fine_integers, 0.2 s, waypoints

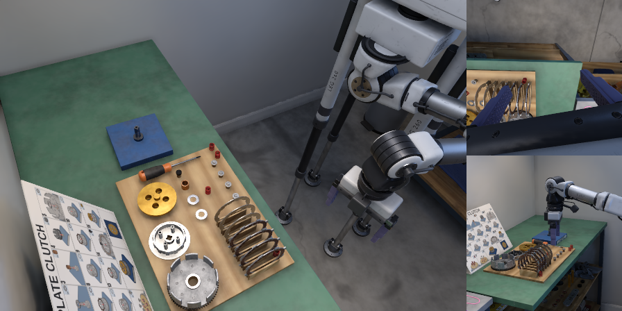R 603 205 250, 0 0 -100, 0 100 0, 110. Base. Camera 1093 266 933, -47 -41 -78, -72 69 7
60258,20523,24966,-2,31413,9,11000,0,0,0

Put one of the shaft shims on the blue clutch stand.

60259,20538,24965,-6,31414,3,11000,4712,6507,-1496
